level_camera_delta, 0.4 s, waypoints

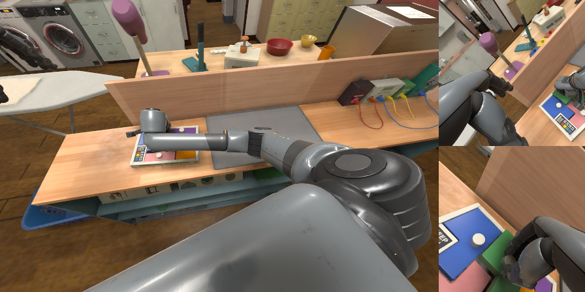R -253 532 419, 0 100 1, -28 -1 96, 15, tips 17 29 123, 25 60 124, 6 60 124, -14 43 57. L -412 177 291, 0 100 1, -10 1 -99, 96, tips 17 13 122, 29 -106 123, 6 -107 125, -18 -107 121. Camera 601, 0 83 56, 100 0 0

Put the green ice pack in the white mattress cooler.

R501510500500501500486t504534485i499482492m500481490r500500500 L500500500
